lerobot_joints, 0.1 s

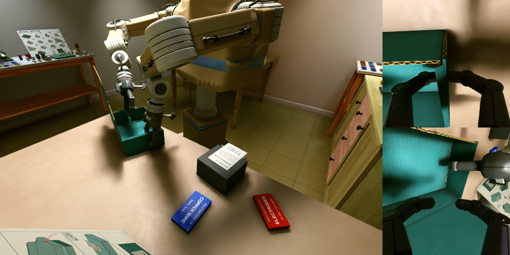R joints 79 25 -98 105 -36 -11 66, 378 14 114, 13 67 -73, -10 75 66, 31, tips 0 -26 130, 0 22 130. L joints 86 10 -114 108 -69 -26 98, 347 121 27, 24 -1 -97, 0 100 -1, 4, tips 0 9 128, 0 -11 131. Torso joints 548. Base. Camera 485 678 465, -43 -72 -54, -87 50 2
{"right_j1.pos": 78.6, "right_j2.pos": 25.3, "right_j3.pos": -98.4, "right_j4.pos": 104.9, "right_j5.pos": -36.0, "right_j6.pos": -10.5, "right_j7.pos": 66.3, "right_grip.pos": 25, "right_thumb_x.pos": 0.0, "right_thumb_y.pos": -25.6, "right_thumb_z.pos": 129.8, "right_index_x.pos": 0.0, "right_index_y.pos": 22.1, "right_index_z.pos": 130.2, "left_j1.pos": 86.1, "left_j2.pos": 9.9, "left_j3.pos": -114.1, "left_j4.pos": 108.5, "left_j5.pos": -68.6, "left_j6.pos": -26.0, "left_j7.pos": 97.7, "left_grip.pos": 3, "left_thumb_x.pos": 0.0, "left_thumb_y.pos": 9.3, "left_thumb_z.pos": 128.0, "left_index_x.pos": 0.0, "left_index_y.pos": -11.1, "left_index_z.pos": 130.6, "t1.pos": 547.6, "forward.pos": 0.0, "left.pos": 0.0, "turn_left.pos": 0.0}

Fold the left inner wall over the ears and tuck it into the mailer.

{"right_j1.pos": 78.0, "right_j2.pos": 14.5, "right_j3.pos": -97.2, "right_j4.pos": 94.4, "right_j5.pos": -36.8, "right_j6.pos": -10.4, "right_j7.pos": 67.0, "right_grip.pos": 22, "right_thumb_x.pos": 0.0, "right_thumb_y.pos": -22.4, "right_thumb_z.pos": 130.2, "right_index_x.pos": 0.0, "right_index_y.pos": 21.6, "right_index_z.pos": 130.5, "left_j1.pos": 85.8, "left_j2.pos": 12.0, "left_j3.pos": -113.7, "left_j4.pos": 109.6, "left_j5.pos": -66.6, "left_j6.pos": -26.7, "left_j7.pos": 96.1, "left_grip.pos": 0, "left_thumb_x.pos": 0.0, "left_thumb_y.pos": -5.3, "left_thumb_z.pos": 119.2, "left_index_x.pos": 0.0, "left_index_y.pos": 16.9, "left_index_z.pos": 104.6, "t1.pos": 547.6, "forward.pos": 0.2, "left.pos": 0.0, "turn_left.pos": 0.0}
